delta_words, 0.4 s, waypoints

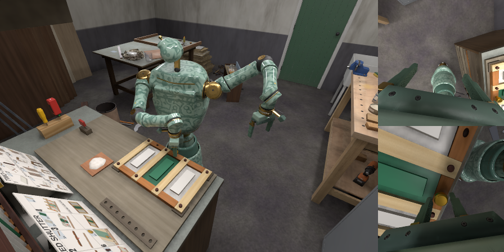R -65 755 755, 0 100 0, 3 0 100, 42. L 374 610 759, 0 100 0, -91 0 -42, 110. Base. Camera 827, 1 61 80, 100 -1 0

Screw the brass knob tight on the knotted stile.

R right 0 tipaway 0 close 20 L up 1 tipaway 0 B500501500
